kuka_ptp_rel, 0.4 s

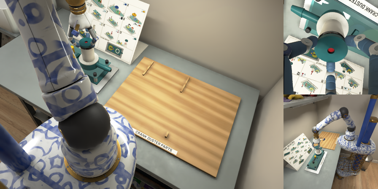R joints -67 39 -36 95 24 52 -63, 443 322 184, 6 -2 -100, 6 100 -2, 51, tips 0 -33 146, 30 18 146, -29 17 146. Torso joints 594. Base. Camera -104 -200 785, 56 24 -79, 48 -87 7

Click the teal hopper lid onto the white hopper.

PTP_REL {A1 -0.06, A2 0.10, A3 0.13, A4 0.18, A5 0.06, A6 -0.29, A7 0.07}
GRIP(36.5)
